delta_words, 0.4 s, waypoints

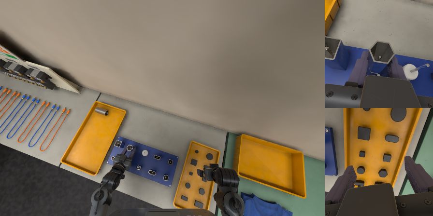R 250 768 -76, 0 100 0, 100 0 0, 94. L -203 849 45, 25 61 75, 95 0 -31, 38. Base. Head 0 69. Camera 940, 0 93 36, 100 0 0

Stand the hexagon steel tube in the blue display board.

R right 0 L down 16 close 10 B500500500
